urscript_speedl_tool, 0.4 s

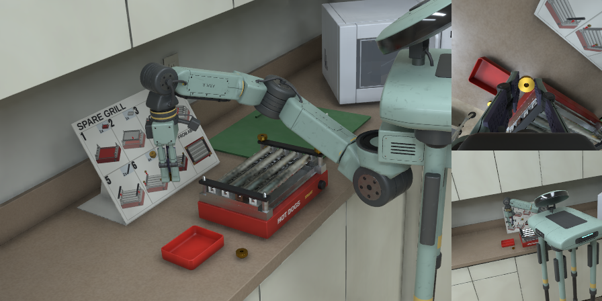R -190 731 1470, 1 100 0, 4 0 100, 26. Base. Camera 894, -3 42 91, 100 7 0

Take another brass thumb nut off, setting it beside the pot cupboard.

speedl(in_tool([0.047, -0.029, 0.170, 0.00, 0.00, 0.33]), a=5)
rq_move(255)
set_base([0.000, 0.000, 0.000])
